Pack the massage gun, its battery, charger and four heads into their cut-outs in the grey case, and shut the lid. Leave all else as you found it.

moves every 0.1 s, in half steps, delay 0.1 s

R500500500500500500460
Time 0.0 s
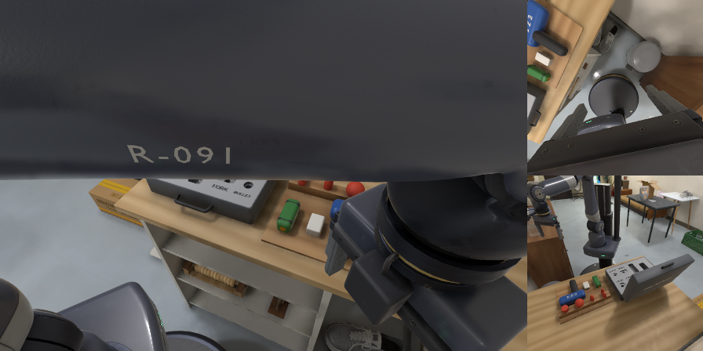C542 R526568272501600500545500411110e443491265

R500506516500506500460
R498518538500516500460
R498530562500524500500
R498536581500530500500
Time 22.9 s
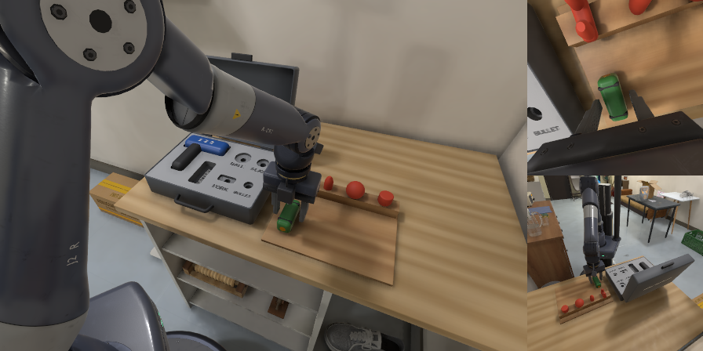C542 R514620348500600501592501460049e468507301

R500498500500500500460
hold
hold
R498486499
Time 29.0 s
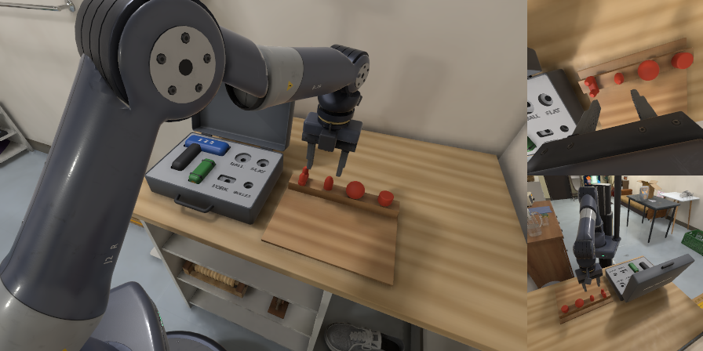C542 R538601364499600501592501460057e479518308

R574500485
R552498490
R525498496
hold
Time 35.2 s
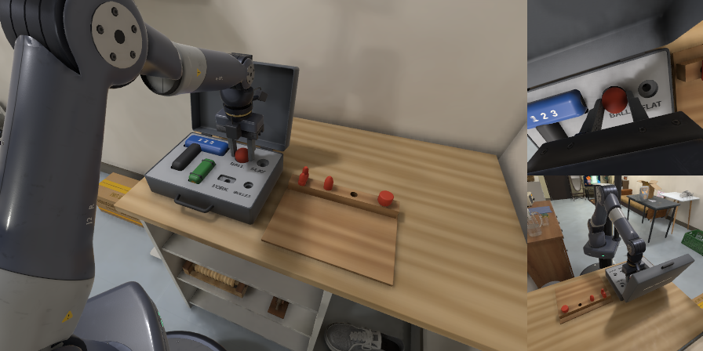C542 R485611393500600501592501460042e456515322

R500498497500500500510
hold
hold
hold
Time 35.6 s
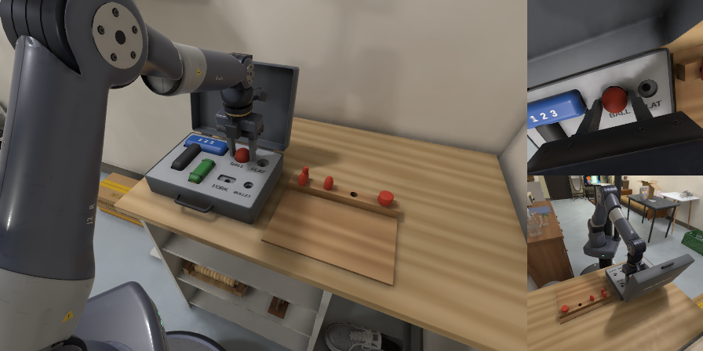C542 R485611393500600501592500460052e456515322

R501494498
R503472497
R511448494
R540442482
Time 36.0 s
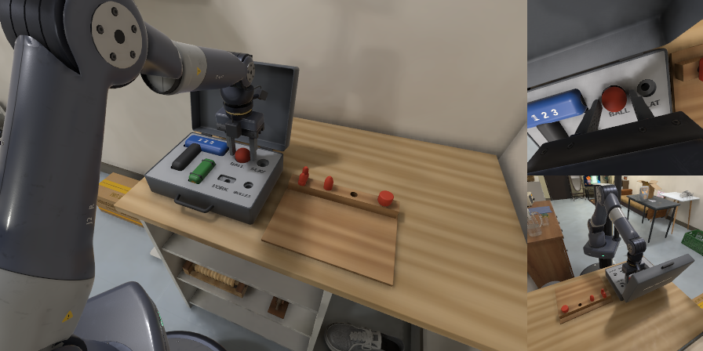C542 R486609392500600501592500460052e456515321

R570450468
R587468462
R592482459
R594494457
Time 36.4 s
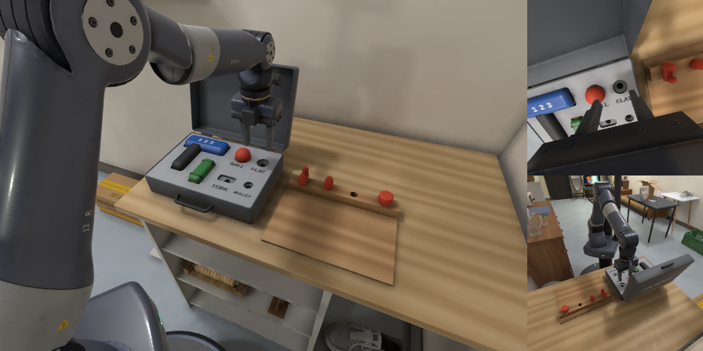C542 R499599387500600501592500460052e460512316

R596498457
R594500457
R596498457
R596498457
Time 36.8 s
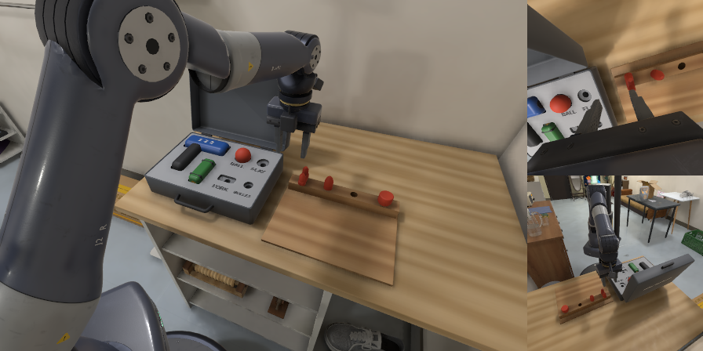C542 R520598377500600501592501460052e470515313

R594498457
R596498457
R592498459
R594500457
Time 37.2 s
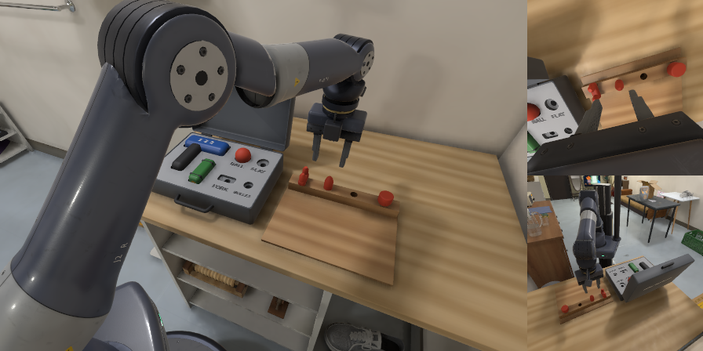C542 R541598368500600501592500460052e481521311

R595500458501500498500
R592502459
R585506460
R566512470500500500500
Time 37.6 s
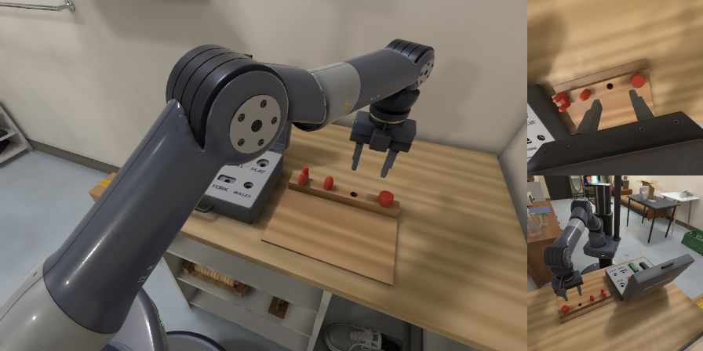C542 R561599359500600501592500460052e493531309

R543514482
R519508490
hold
hold
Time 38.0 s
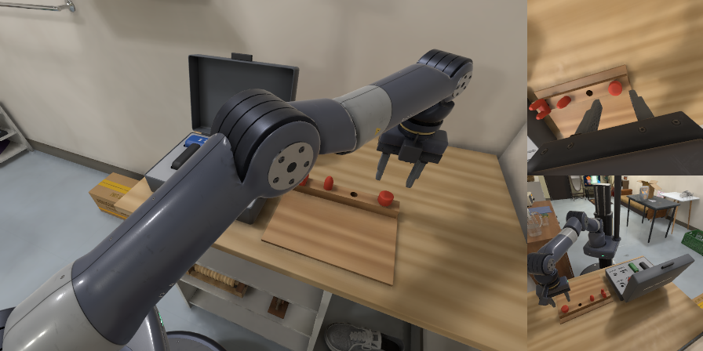C542 R572601354500600501592501460052e500541308

hold
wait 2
R498520499
R498542499
R498554499
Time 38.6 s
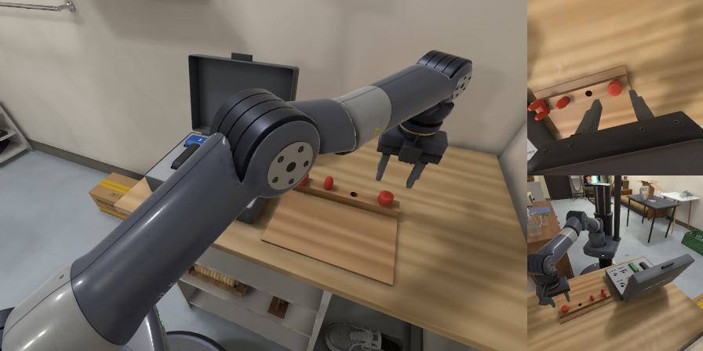C542 R572603354500600501592500460052e500541308

R500550497
R500542497
R498530499
R498514499
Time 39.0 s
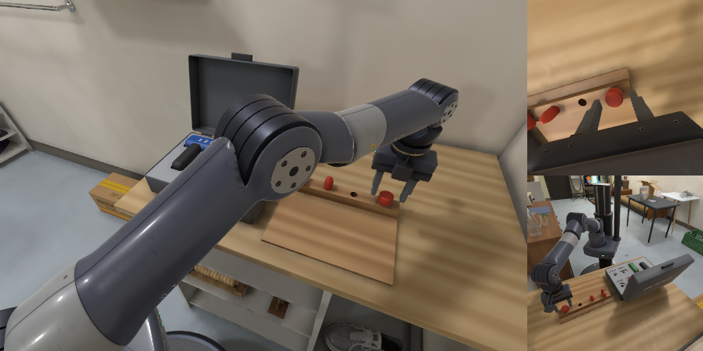C542 R572614354500600501592500460052e501543309

hold
hold
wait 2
R498498499500500500460
R498498499500500500460
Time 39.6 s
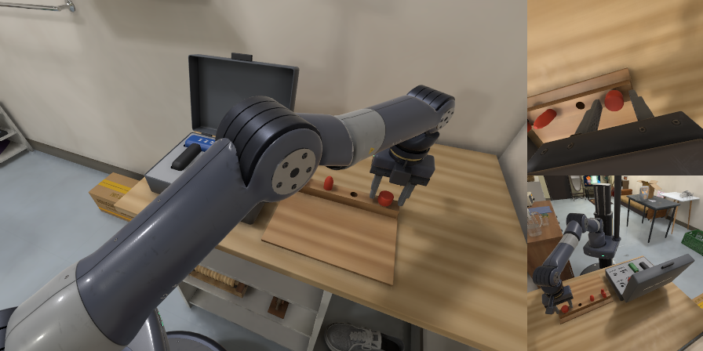C542 R572616354500600501592500460052e501543309

R498498499500500500460
R498498499500500500460
R500498497500500500467
hold
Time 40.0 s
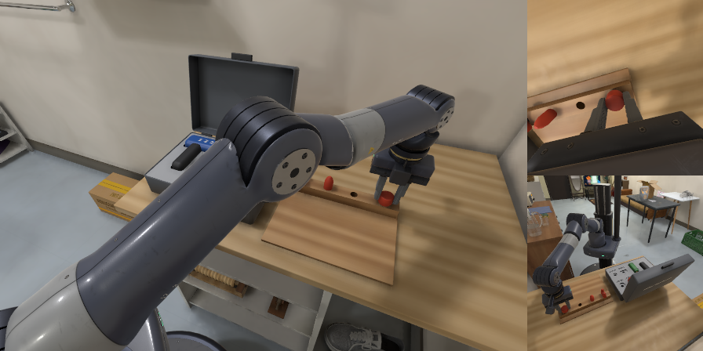C542 R572616354500600501592500460030e501543309

R498486499
R498464499
R492440501
R478424507
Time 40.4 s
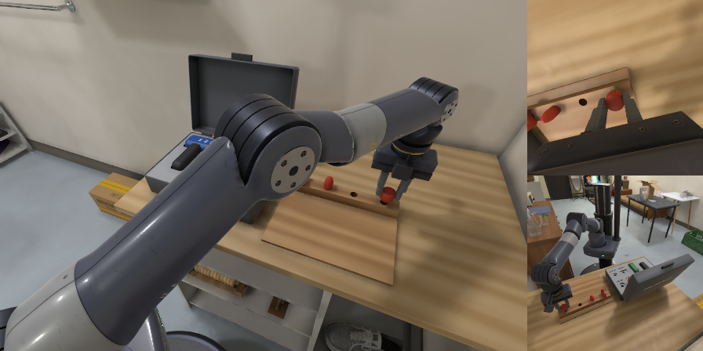C542 R571611354500600501592500460030e501542309

R454428519
R425446530
R405468539
R398484541
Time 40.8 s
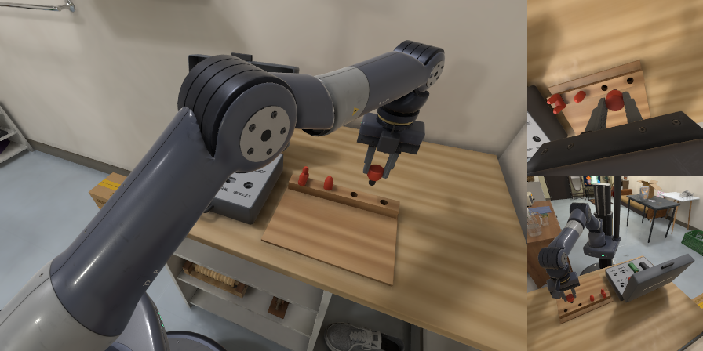C542 R559598360500600501592500460030e493532309

R398494541
R398496541
R396498542
R395498544
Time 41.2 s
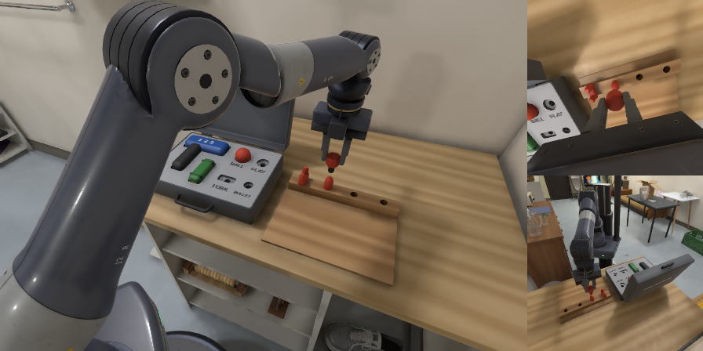C542 R537597370500600501592500460030e480520311

R398498541
R395498541
R396502542
R401508540
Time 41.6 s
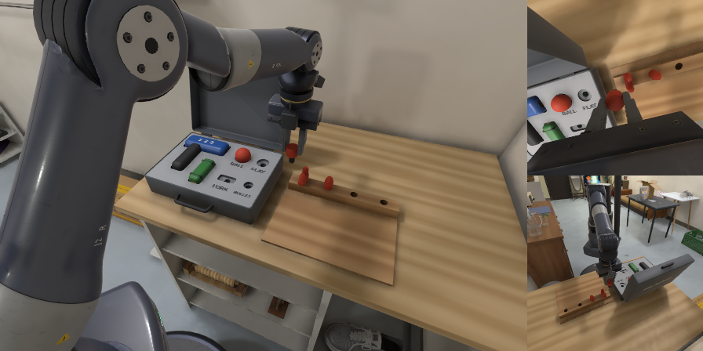C542 R515597380500600501592500460030e468514313

R417516534
R449524519
R475522507
R490512502
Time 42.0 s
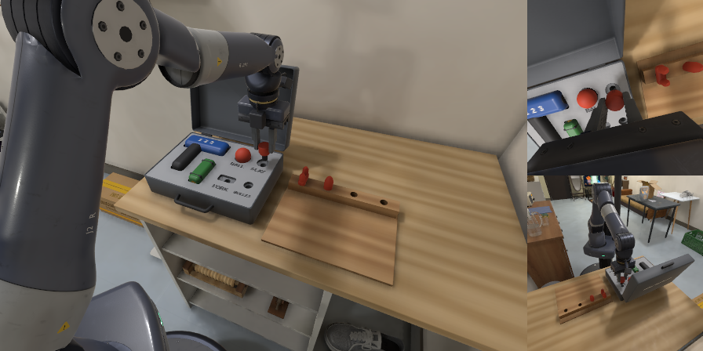C542 R500601386500600501592501460030e461513316

hold
hold
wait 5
R500504497501500498500
R500518497
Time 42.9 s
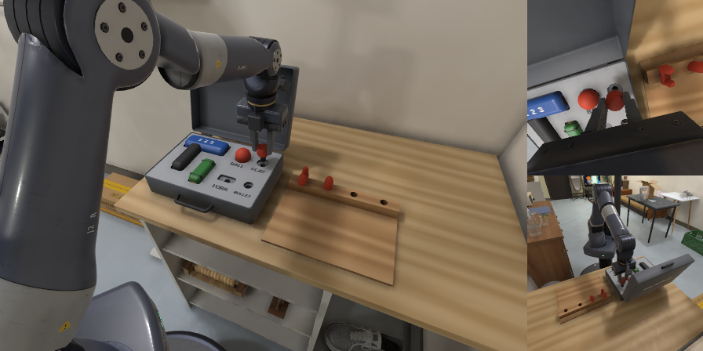C542 R499602387500600501592501460030e461513317

R500530497
R500536497
R500534497
R500520497
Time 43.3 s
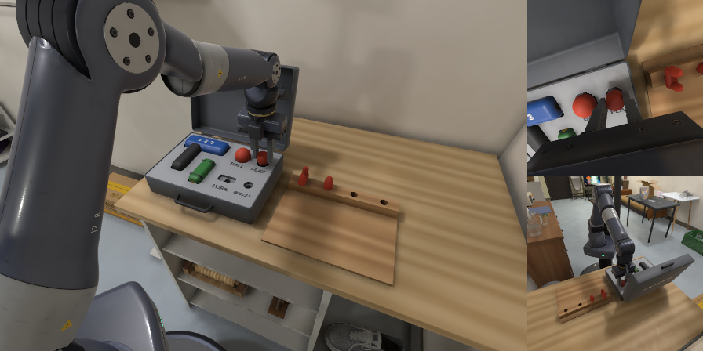C542 R499609387500600501592500460030e462515318

hold
R501498498
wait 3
R501498498498500499512
hold
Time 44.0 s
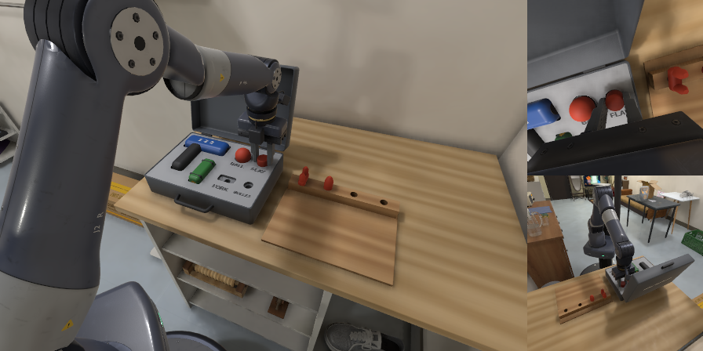C542 R499611387500600501592501460030e462516319

hold
hold
R500486497
R504464495
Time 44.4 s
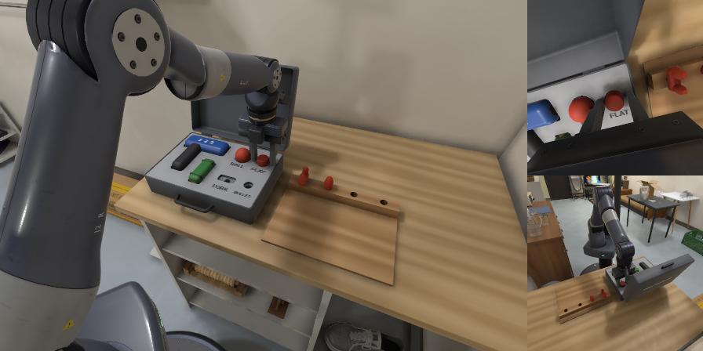C542 R500611387500600501592500460042e462516319

R525454487
R555460474
R577472464
R584482459502500501500
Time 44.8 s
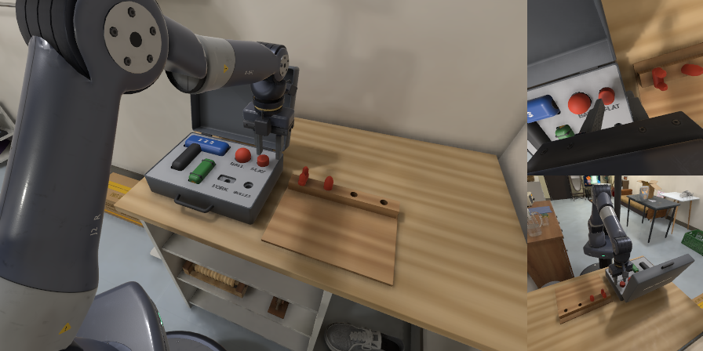C542 R506603384500600501592500460042e464514316

R585492460
R585498460
R585500460
R582498461
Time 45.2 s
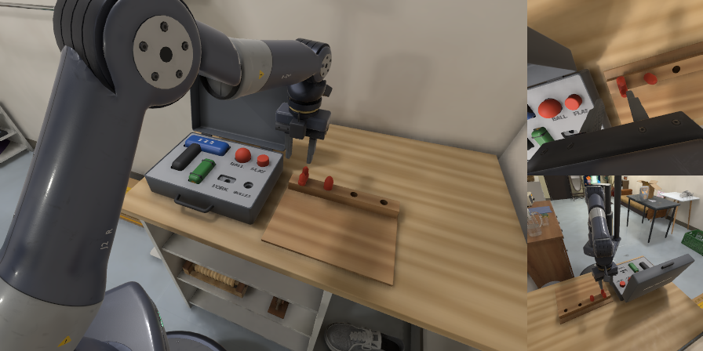C542 R524601376500600501592501460042e472516313

R569498467
R551498475
R530498484
R512498492
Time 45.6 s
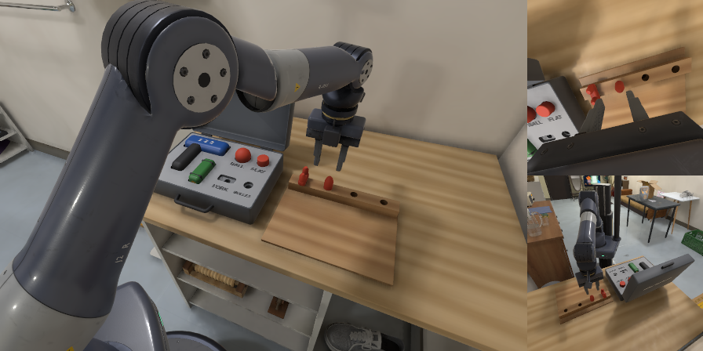C542 R539601369500600501592501460042e480521311

hold
hold
hold
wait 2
R498518499
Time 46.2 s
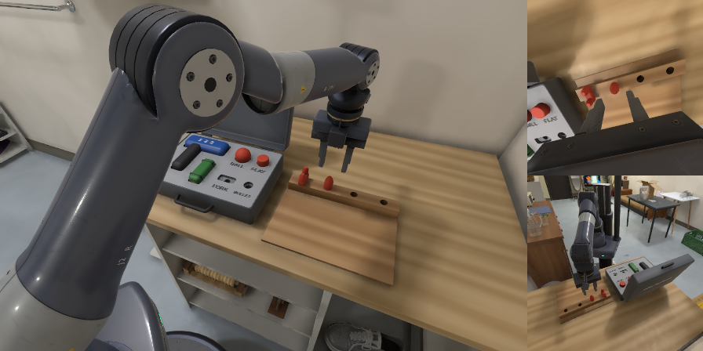C542 R541601368500600501592500460042e481521311

R498540499
R498554499
R500550497
R498540496
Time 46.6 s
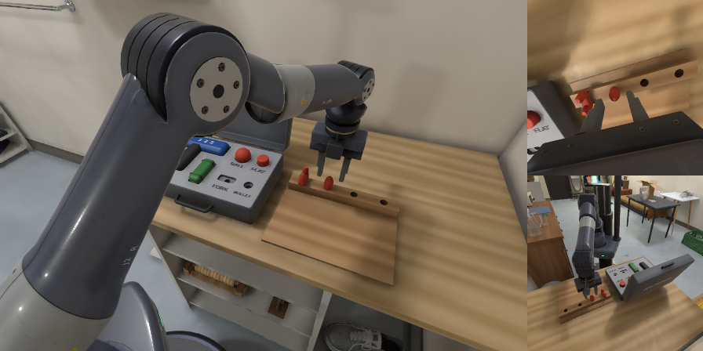C542 R541610368500600501592500460042e482523312

R498530496
R498514499
hold
hold
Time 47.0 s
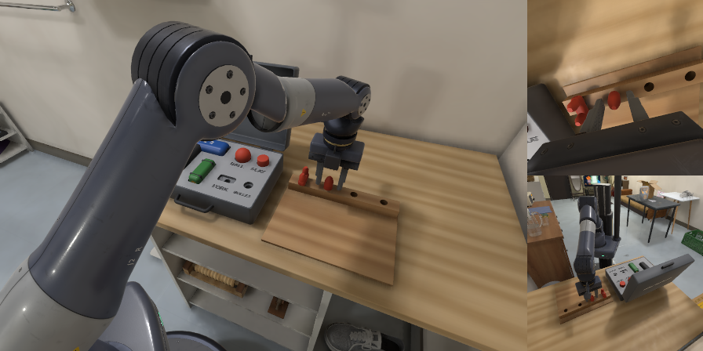C542 R541616368500600501592500460042e483525313

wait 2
R500498497500500500460
R500498497500500500460
R500498497500500500460
hold
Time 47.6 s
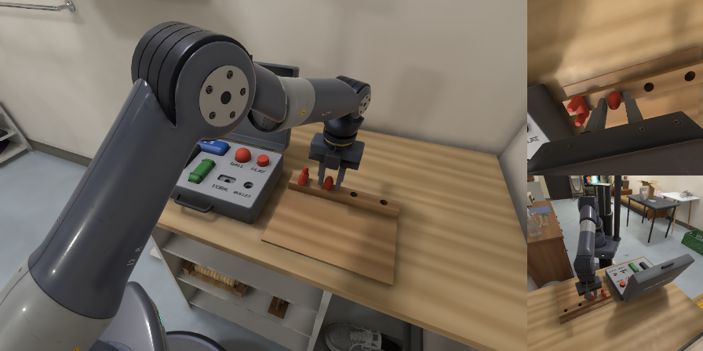C542 R541616368500600501592500460027e484525313

R498498499
hold
R498486499
R498464499
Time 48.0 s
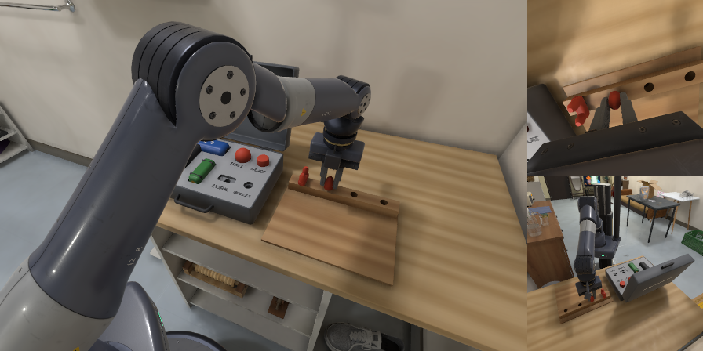C542 R541616368500600501592500460020e484525313

R493442496
R483428495
R459430496
R426444493
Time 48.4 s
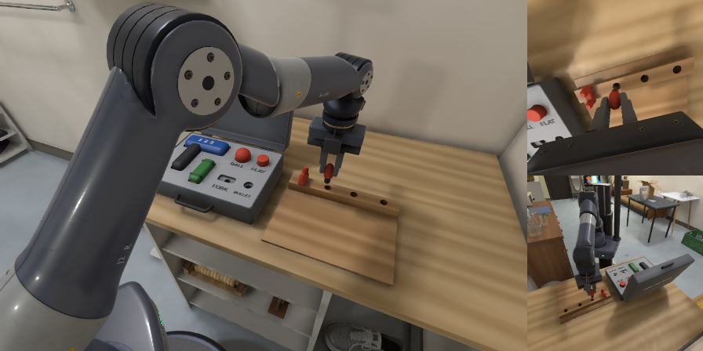C542 R538603368500600501592500460020e480521311

R403464492
R396480491
R394492490
R394498490
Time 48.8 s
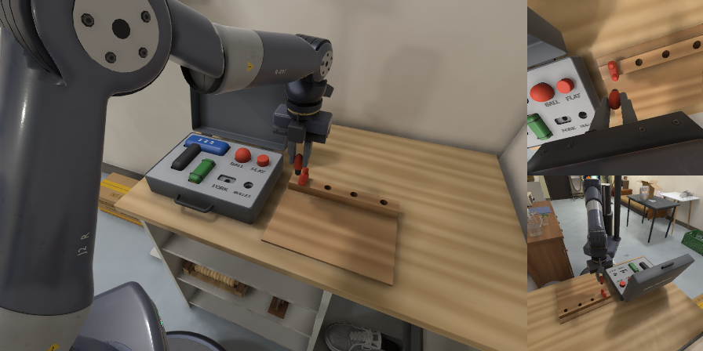C542 R517597367500600501592500460020e468509306

R394502490
R397510490
R417516491
R449524495
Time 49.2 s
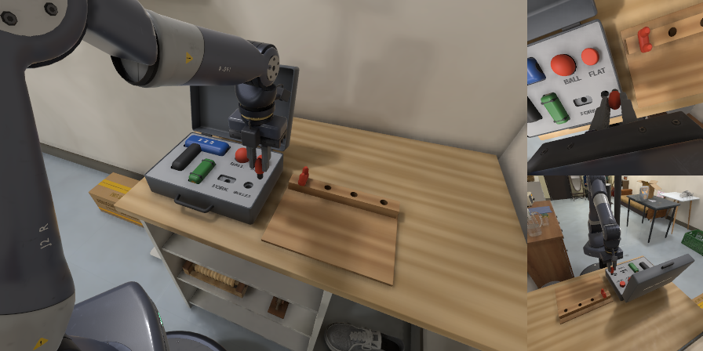C542 R495598365500600501592500460020e456502301

R474524496
hold
R498500499
hold
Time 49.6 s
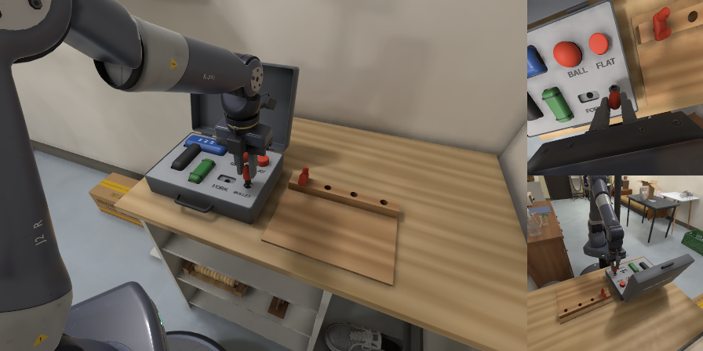C542 R490602365500600501592501460020e453501301

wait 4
R500500500
R500506500
R500518500
R500532497
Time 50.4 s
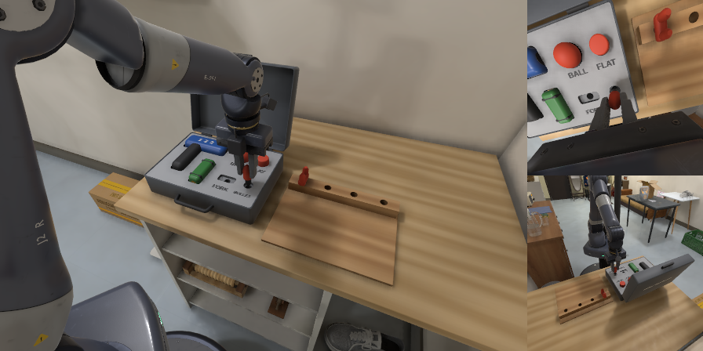C542 R490603366500600501592501460020e453502302

R500538497
R500536497501500498500
R501522498
hold
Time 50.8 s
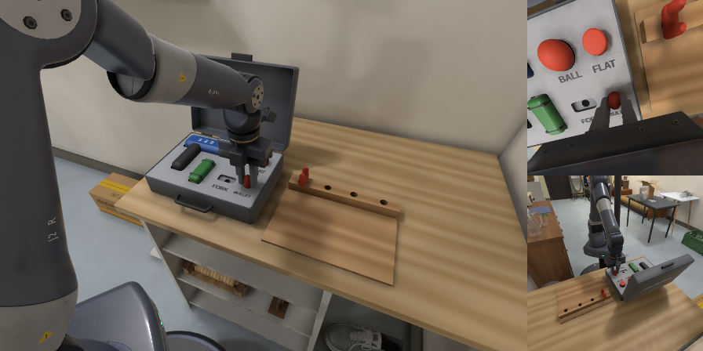C542 R490611366500600501592500460020e455503305

hold
R500500497500500500517
hold
hold
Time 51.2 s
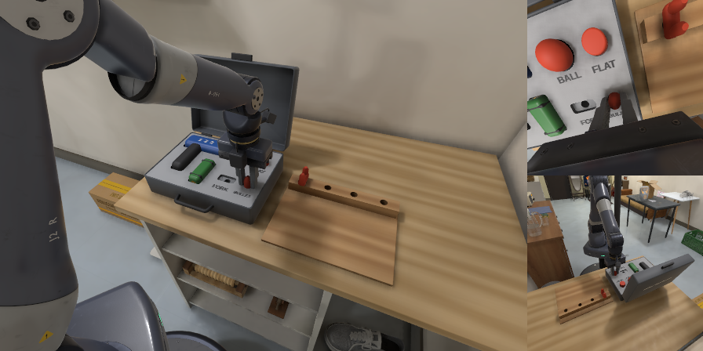C542 R490612366500600501592500460026e455504305

hold
R501492498
R503470500
R511448502
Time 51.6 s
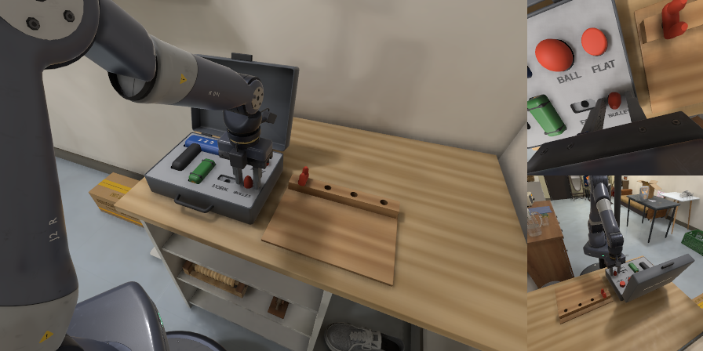C542 R490611366500600501592500460037e455504305

R540440509
R571448517
R588468521
R596488523
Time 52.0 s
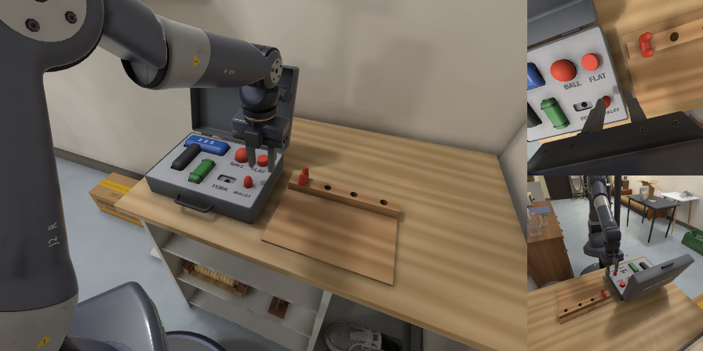C542 R501599368500600501592500460037e457504303

R596500523
R594506524
R571512517
R543516509
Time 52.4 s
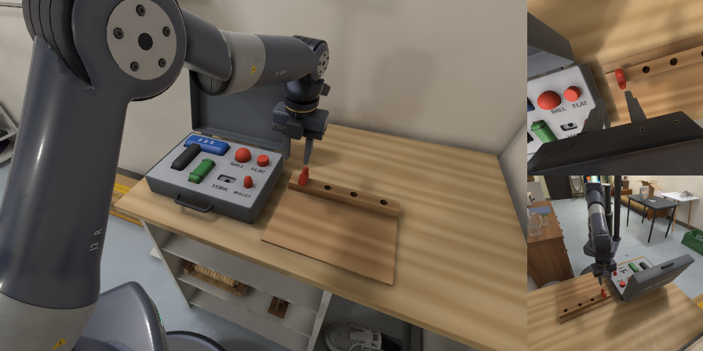C542 R522599373500600501592501460037e469513310

R521508503
R506502500
hold
hold
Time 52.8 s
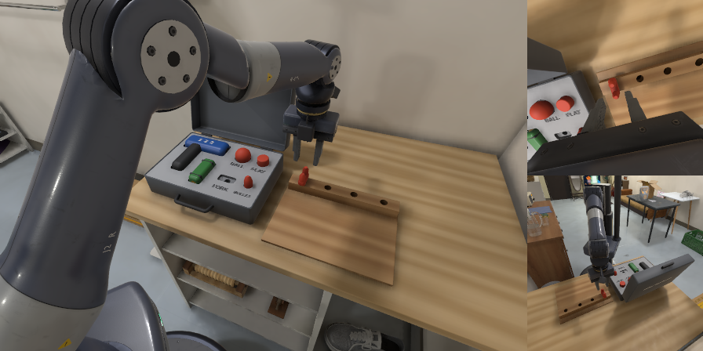C542 R526601374500600501592500460037e473516312

hold
R498518499
R498540499
R500552500
R501552498
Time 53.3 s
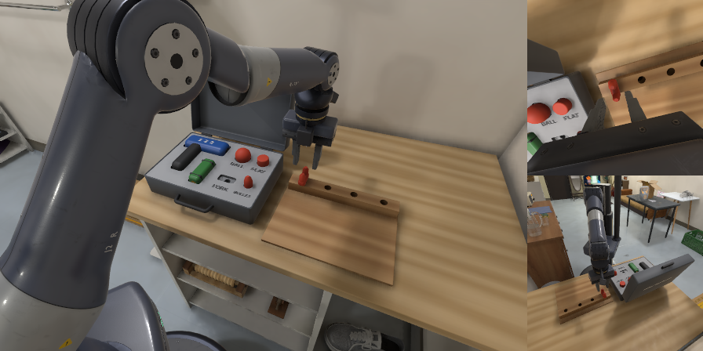C542 R526606374500600501592500460037e474518313

R500542497
R498530496
R498512499
R498502499
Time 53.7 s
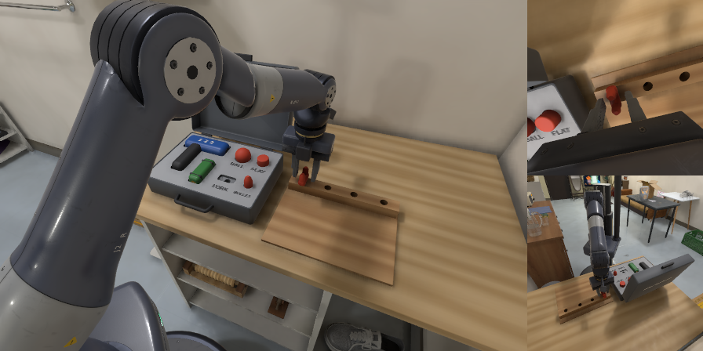C542 R526615374500600501592500460037e476521315

hold
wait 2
R500498497500500500463
hold
hold
